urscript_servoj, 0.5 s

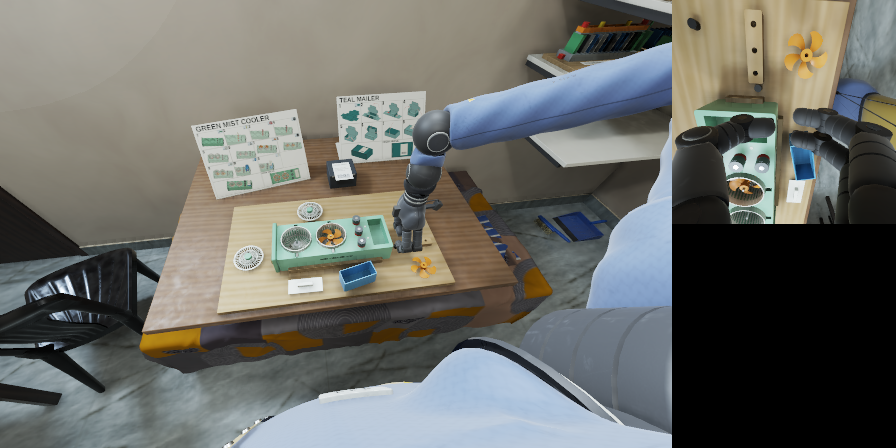R joints 111 62 -129 132 -68 -7 -14, 524 -366 942, 0 1 -100, -98 18 0, 18, tips 0 -22 156, 15 19 158, -15 19 158. Torso joints 776. Base. Head -18 50. Camera 129 -31 1588, 61 -19 -77, -30 -95 0
servoj([1.9407, 1.0863, -2.2583, 2.3125, -1.1881, -0.1157, -0.2426])
rq_move(224)
set_thumb([0.000, -0.022, 0.156])
set_index([0.015, 0.019, 0.158])
set_middle([-0.015, 0.019, 0.158])
set_torso([0.776])
set_base([0.000, 0.000, 0.0000])
set_head([-0.3068, 0.8675])

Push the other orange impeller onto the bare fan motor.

servoj([1.8506, 1.2930, -2.2411, 2.3068, -1.2194, -0.2133, -0.4361])
rq_move(213)
set_thumb([0.000, -0.025, 0.158])
set_index([0.015, 0.023, 0.160])
set_middle([-0.015, 0.022, 0.160])
set_head([-0.3090, 0.8674])
